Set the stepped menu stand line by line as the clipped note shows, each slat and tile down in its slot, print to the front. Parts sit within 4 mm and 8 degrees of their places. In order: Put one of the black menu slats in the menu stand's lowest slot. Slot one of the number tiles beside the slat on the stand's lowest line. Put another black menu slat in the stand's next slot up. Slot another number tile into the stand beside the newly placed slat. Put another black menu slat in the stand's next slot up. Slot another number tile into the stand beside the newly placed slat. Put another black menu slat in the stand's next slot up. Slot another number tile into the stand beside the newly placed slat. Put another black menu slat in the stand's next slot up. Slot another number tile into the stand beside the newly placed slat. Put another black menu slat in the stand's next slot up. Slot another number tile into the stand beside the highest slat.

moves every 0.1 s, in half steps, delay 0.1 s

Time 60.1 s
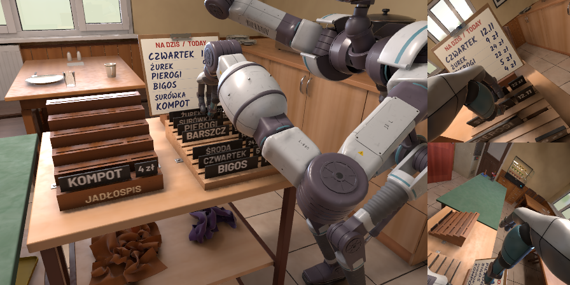C525 R461486508500600500404500471119t521486652i530630654m506630655e510504602 L497587498494599514539515409015t521460653i534424655m509425655e557588378

L501516502i500505500
L500508500t500496500i500507499m500506499
Lt500494500i500507500m500506500
hold
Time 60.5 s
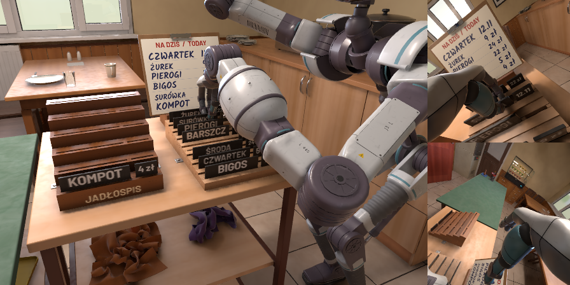C525 R461486508500600500404500471119t521486652i530630654m506630655e510504602 L497589498494599514538515409005t521457653i534431655m509432654e558589378

Lt500496499i499501499m499502499
Lt501488495i498504497m499505496
Lt502479492i498508496m499509495
Lt503478491i498510496m499510494
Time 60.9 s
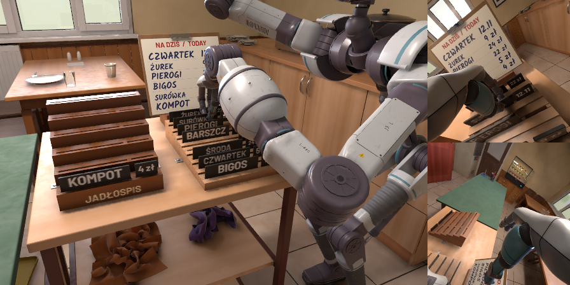C525 R461486508500600500404500471119t521486652i530630654m506630655e510504602 L497590498494599514538515409000t521454653i533433654m509433654e558590378

L500496500t503478492i498510496m499511494
L500492500
L500478500499500503500
L500460500498500505500
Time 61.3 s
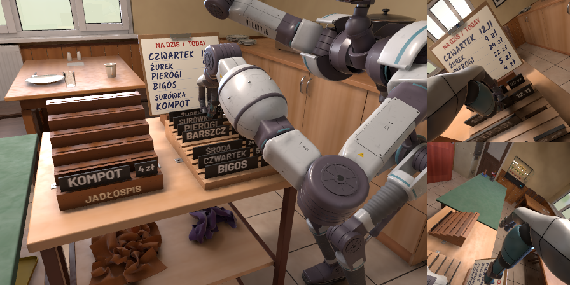C525 R461486508500600500404500471119t521486652i530630654m506630655e510504602 L497587498493599514538515409000t521453653i533433654m510434654e558588378

L498432496
L494414492
L486404482
L476408468
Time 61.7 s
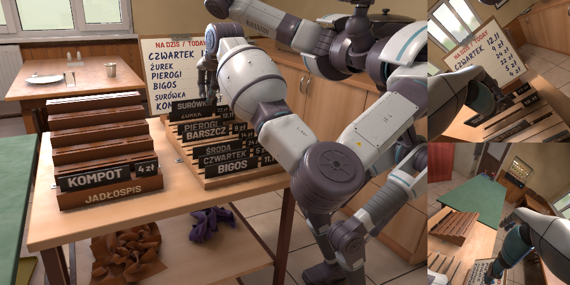C525 R461486508500600500404500471119t521486652i530630654m506630655e510504602 L496573497492599513538516409000t522453653i533433654m510434654e554582378

L462422450498498501500
L452440435497498504500e501454481
L443464424497500504500e510468476
L440482418497500504500
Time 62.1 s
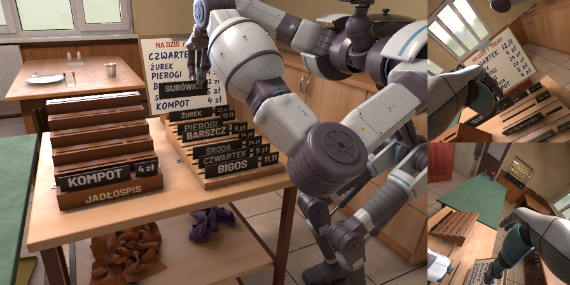C525 R461486508500600500404500471119t521486652i530630654m506630655e510504602 L487558486490599512538515409000t522453653i533433654m510434654e552571376

L438496418497500504500
L437498416497500504500
L437500416496500505500
L437500416496500505500
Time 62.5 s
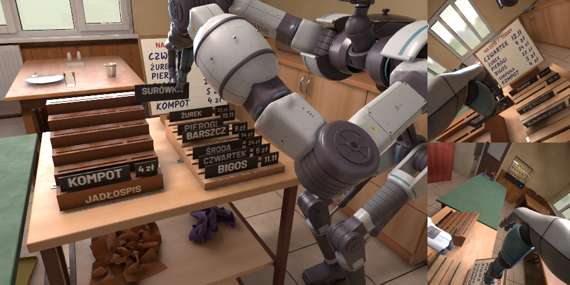C525 R461486508500600500404500471119t521486652i530630654m506630655e510504602 L473557468488599511538515409000t522453653i533433654m510434654e554569372

L439500415496500505500
L439500415496498505500
L437500416497498506500e501480493
L438500418e496480497
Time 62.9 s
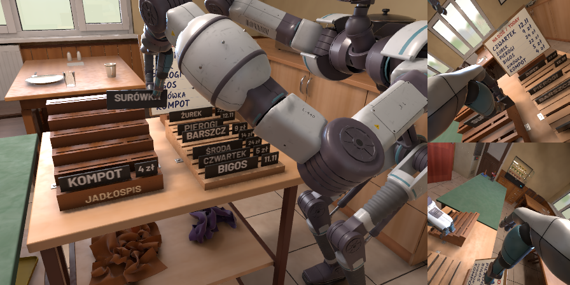C525 R461486508500600500404500471119t521486652i530630654m506630655e510504602 L460557449485598509537514408000t522453653i533433654m510434654e555567371

L439502417496500505500e494480501
L440510418496500505500e493482504
L443524424
L451538433497498504500
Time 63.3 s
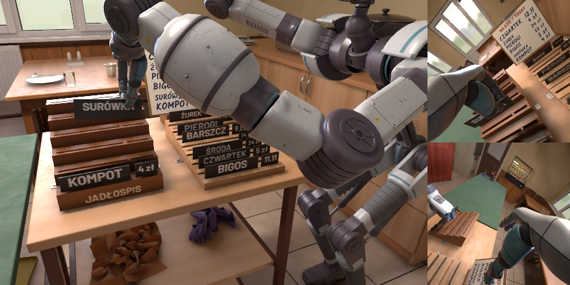C525 R461486508500600500404500471119t521486652i530630654m506630655e510504602 L446558431483598508537514408000t522453653i533433654m510434654e554563371

L463552452
L474558469
L486556482
L494548492498500501500t502479492i498509497m498512494
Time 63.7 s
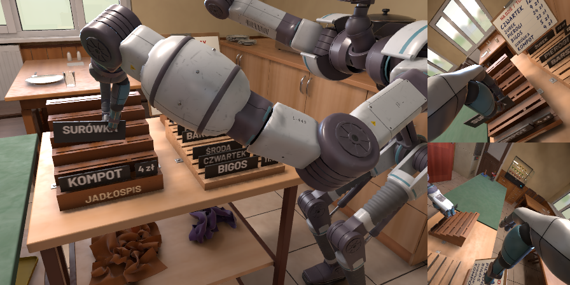C525 R461486508500600500404500471119t521486652i530630654m506630655e510504602 L439569422482598507537514408000t522453653i533433654m510434654e553565372

L498536496
L500524500
L500516500
L500510500
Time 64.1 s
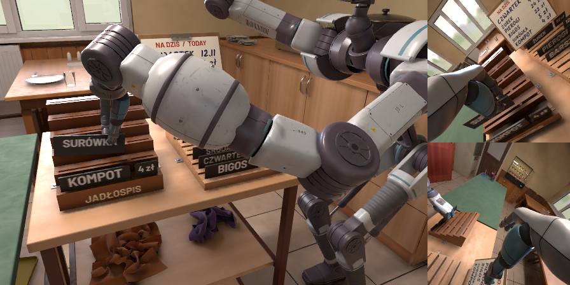C525 R461486508500600500404500471119t521486652i530630654m506630655e510504602 L438576421481598507537513408000t522453653i533433654m509434654e555569372

L500506500
hold
hold
L500500500
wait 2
L500502500499502498500
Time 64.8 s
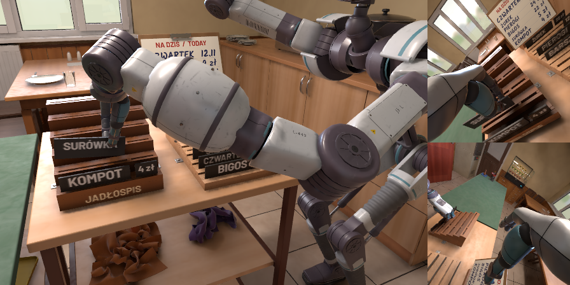C525 R461486508500600500404500471119t521486652i530630654m506630655e510504602 L438578421481598507537513408000t522453653i533433654m509434654e555570372

L500506500498506496500
L498510501500508496500
L498512501499508494500
L499512503
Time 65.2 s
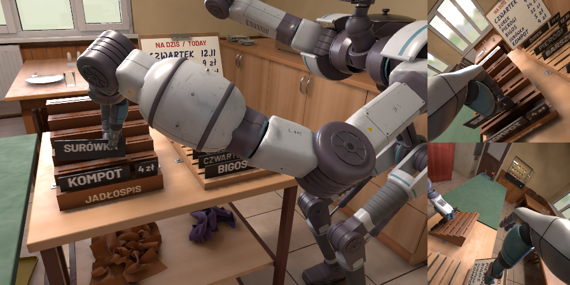C525 R461486508500600500404500471119t521486652i530630654m506630655e510504602 L438579421484598507533512406000t522453653i533433654m509434654e553570374

L499510503
L499510503t501479492e501500497
L499510503502500499500e501498497
L500510500503500496500
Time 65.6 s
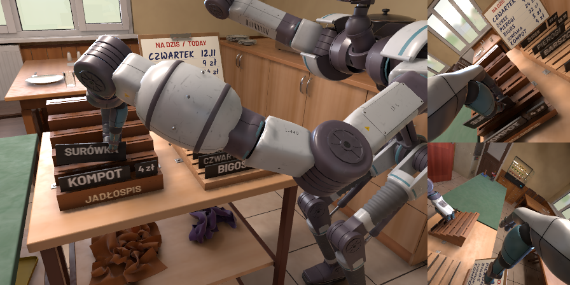C525 R461486508500600500404500471119t521486652i530630654m506630655e510504602 L438582422486599507532511406000t521453653i533433654m509434654e552569375

L502510499503500494500
L499512498504500491500
L496510497503500489500
L495510498503500489500
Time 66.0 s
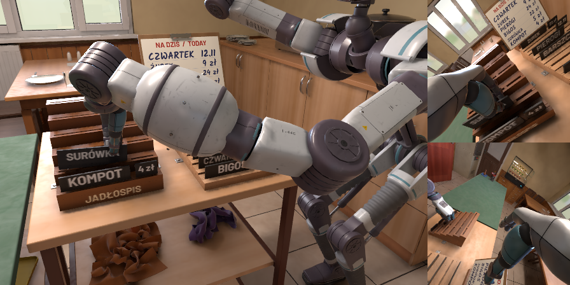C525 R461486508500600500404500471119t521486652i530630654m506630655e510504602 L438584422491599510533512406000t521453653i533433654m509434654e552569376

L495510498504500491500
L495508498
hold
hold
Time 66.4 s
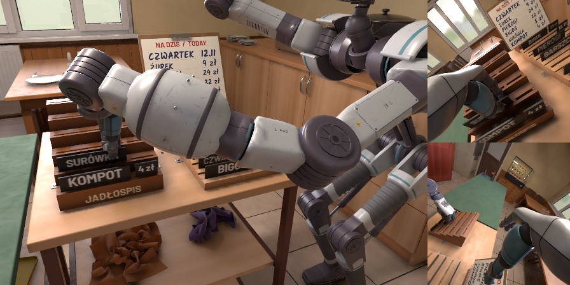C525 R461486508500600500404500471119t521486652i530630654m506630655e510504602 L437586421496599512533512407000t521453653i533433654m509434654e549568379

hold
L500500500t500489496i499505498m499506497
Lt501500500i500501500m500501500
Lt500501500i500499500m500499500
Li500499500
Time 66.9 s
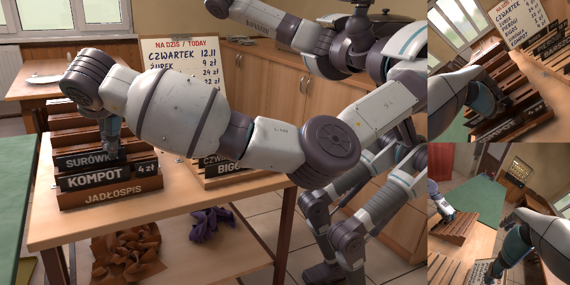C525 R461486508500600500404500471119t521486652i530630654m506630655e510504602 L437586421496599512534512407002t521455653i533433655m509434654e549568379

Li500499500m500499500
Lt500500499i500498500m500499500
Lt500504500i500494500m500494500
Lt500506500i500493500m500492500
hold
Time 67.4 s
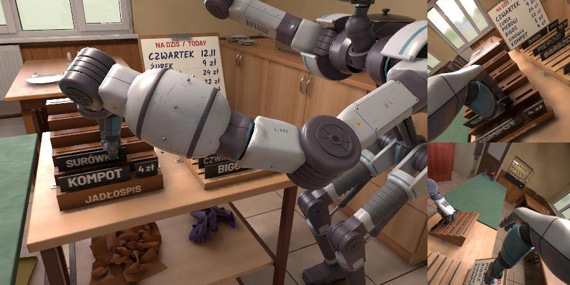C525 R461486508500600500404500471119t521486652i530630654m506630655e510504602 L437586421496599512534512407006t521457653i533429655m509431654e549568379

L500500500t500501500m500495501
L500490500t500499500m500495501
L501474502
L518458508m500498501
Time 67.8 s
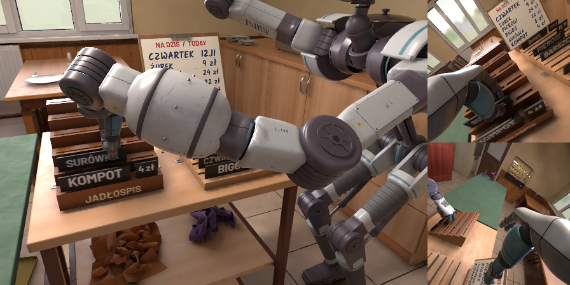C525 R461486508500600500404500471119t521486652i530630654m506630655e510504602 L437585421496599512534512407016t521461653i533424655m509425654e549568378

L550452516m500501500
L579462524m500502500
L595484529502500499500e558530444
L603502531
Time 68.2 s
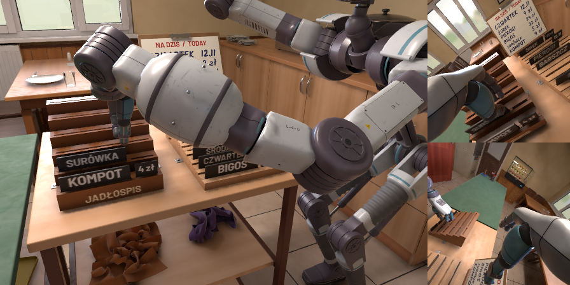C525 R461486508501600499404500471119t521486652i530630654m506630655e510504602 L446576425496599511534512407016t521460653i533424655m509423655e554569373

L603512531504498498500
L604514533
L605516535504498498500
L607514534e570526458
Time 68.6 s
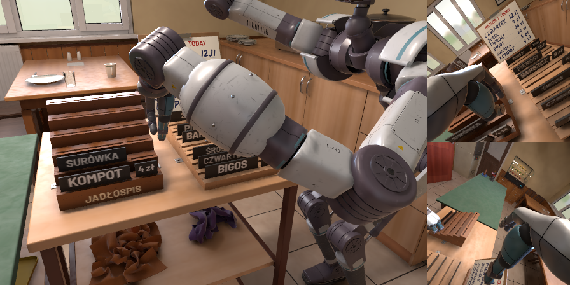C525 R461486508501600499404500471119t521486652i530630654m506630655e510504602 L471578432495599512535513407015t521460653i533424655m509424655e572579359

L606516532504498498500e571520460
L604514533e568522466
L604516533504498498500e569520468
L604514533e569514468
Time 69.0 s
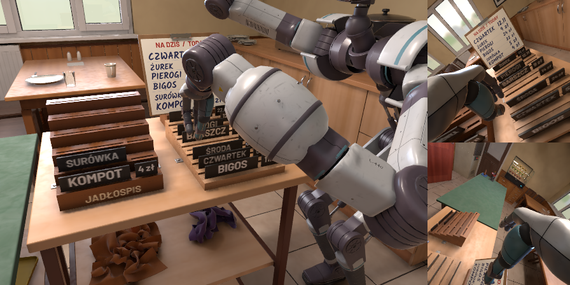C525 R461486508500600499404500471119t521486652i530630654m506630655e510504602 L491580438495599512537513408015t521460653i533424655m509424655e584582353

L604514533504498500500e570510469
L604516533
L600516530
L590518529502500499500
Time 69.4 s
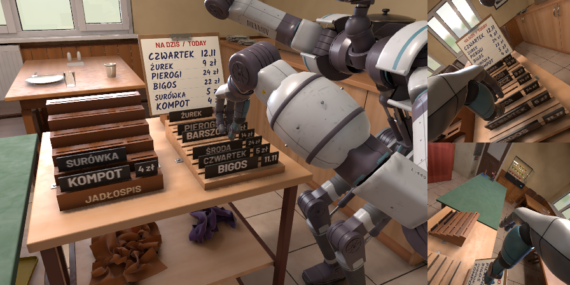C525 R461486508501600499404500471119t521486652i530630654m506630655e510504602 L513583445494599514538515409015t521460653i533424655m509424655e599584346

L577522525
L562526519
L547530516
L531528511
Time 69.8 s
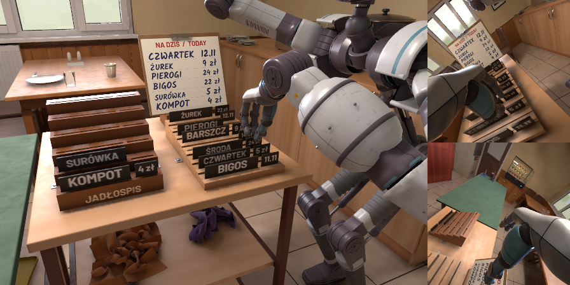C525 R461486508500600499404500471119t521486652i530630654m506630655e510504602 L531588450493599514538515409015t521460653i533424655m509424655e610585342

L514526504
L504520500
L500514500
L500506500
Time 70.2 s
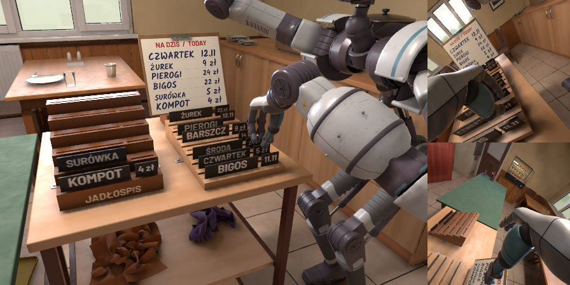C525 R461486508500600499404500471119t521486652i530630654m506630655e510504602 L535593452494599514538515409015t521460653i533424655m509424655e615587342

hold
hold
L498510501i500502500m500502500
L497518499t500496500i500505500m500505500
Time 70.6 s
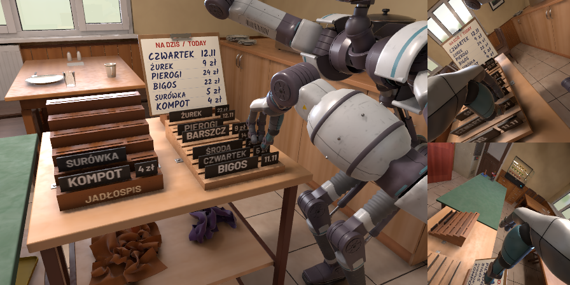C525 R461486508500600500404500471119t521486652i530630654m506630655e510504602 L535594452494599514538516409015t521460653i533424655m509424655e615588342

L497516499i500506500m500505500
L498508501i500506500m500505500
Lt500497501i500506500m500505500
Lt500497501i500506500m500505500
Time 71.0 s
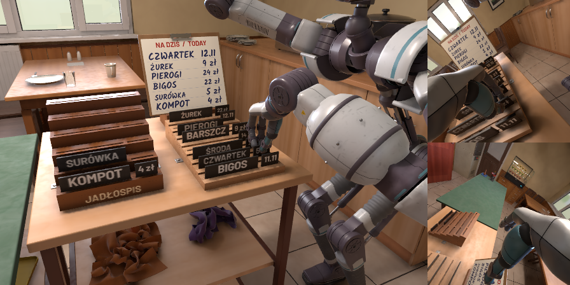C525 R461486508500600500404500471119t521486652i530630654m506630655e510504602 L534597452494599514538516409004t521456653i533432655m509431655e616589342

Lt500498500m500504500
Lt501492497i499504498m500503498
L500500500t502482493i498507496m499506496
L500494500t503476490i498510495m499509494
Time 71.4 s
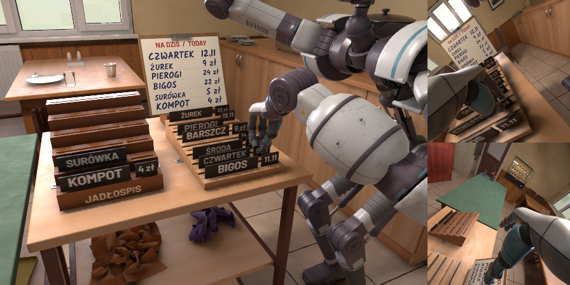C525 R461486508500600500404500471119t521486652i530630654m506630655e510504602 L534597452494599514538515409001t521455653i533434655m509433655e616589342

L500476500
L499458498t502478492i497512496m499511495
L492434498e467470497
L479414495i497512495
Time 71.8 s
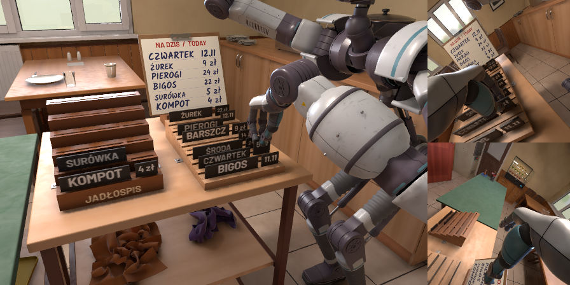C525 R461486508500600500404500471119t521486652i530630654m506630655e510504602 L534591452494599514538516409000t521454653i533434655m509434654e614587342

L455414488
L433426481499500503500
L413452474496498505500
L403476471495498507500
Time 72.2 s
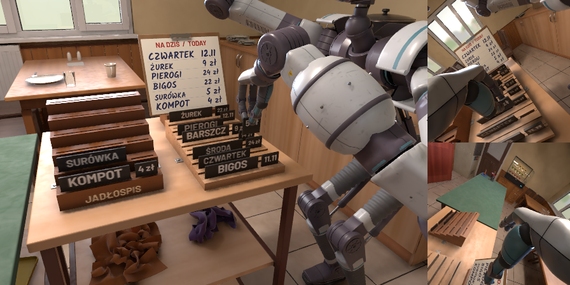C525 R461486508500600500404500471119t521486652i530630654m506630655e510504602 L520573448492599513538515409000t521454653i533435654m509434654e598580345

L397496469495500507500
L397504469495500507500e454496520
L394506468496500509500
L394508468496500509500
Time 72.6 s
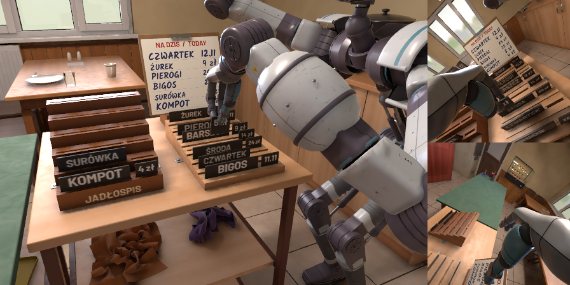C525 R461486508500600500404500471119t521486652i530630654m506630655e510504602 L498572441488599510537514408000t521454653i533435654m509434654e587579350

L395508470496500509500
L397508469493498508500
L399508468493498508500
L404508470496500509500e457486525
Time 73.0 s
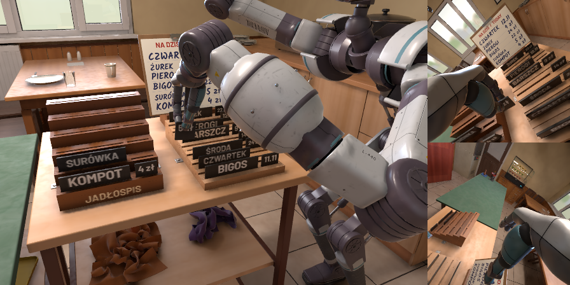C525 R461486508500600500404500471119t521486652i530630654m506630655e510504602 L478573435484598508537513408000t521454653i533435654m509434654e578579355

L413508474497500506500
L426504476
L439506480497498504500
L450506484
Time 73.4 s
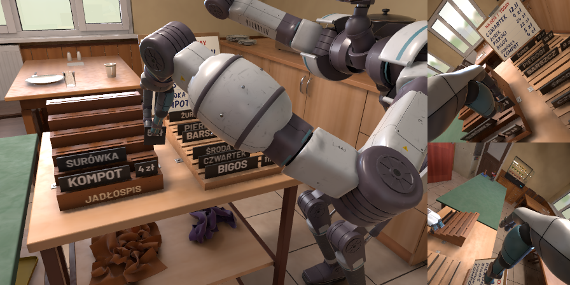C525 R461486508500600500404500471119t521486652i530630654m506630655e510504602 L460574430481598507536513408000t521454653i533435654m509434654e568576361

L468508490
L481508494
L494510497
L499510498
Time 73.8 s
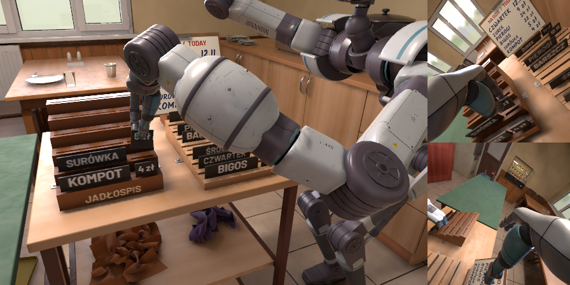C525 R461486508500600500404500471119t521486652i530630654m506630655e510504602 L454576428480598506536513408000t521454653i533435654m509434654e564575364

hold
L500504500
hold
hold
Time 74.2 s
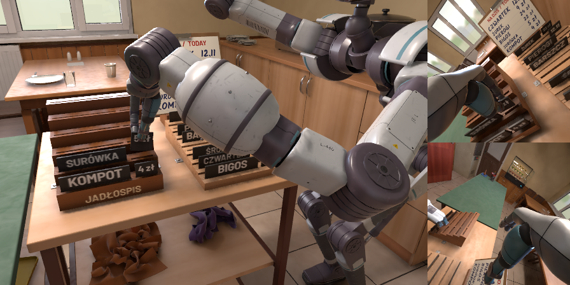C525 R461486508500600500404500471119t521486652i530630654m506630655e510504602 L454577428480598506537513408000t521454653i533435654m509434654e565576364

hold
L500502500
L500506500
L501510497
L501512497
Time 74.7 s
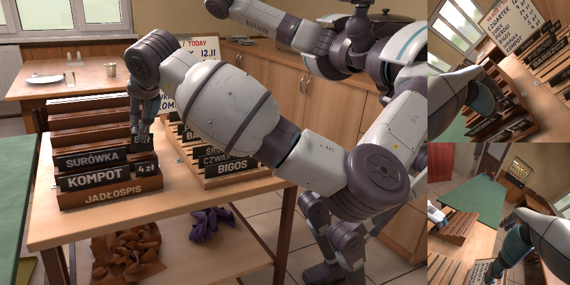C525 R461486508500600500404500471119t521486652i530630654m506630655e510504602 L454578428480598506537513408000t521454653i533435654m509434654e565577364

L500512500
L497510504
L498510505
L500510504499500498500
